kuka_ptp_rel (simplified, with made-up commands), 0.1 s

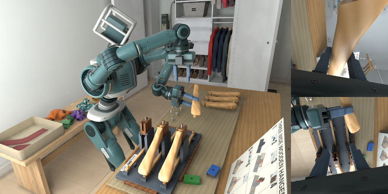R joints 127 26 -104 70 -60 102 -51, 509 -157 338, 3 3 -100, 100 8 3, 44. L joints 110 -6 -118 97 32 -87 20, 549 -77 193, 98 2 -22, 22 -20 96, 34. Torso joints 347. Base. Camera 837 -1083 678, -45 80 -40, 88 47 -6

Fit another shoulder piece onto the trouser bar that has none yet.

R: PTP_REL {A1 -0.85, A2 -3.16, A3 0.58, A4 -2.41, A5 0.15, A6 -0.58, A7 0.46}
L: PTP_REL {A1 0.92, A2 -1.26, A3 -0.30, A4 -0.27, A5 -1.72, A6 1.50, A7 -3.91}
L: GRIP(24.8)
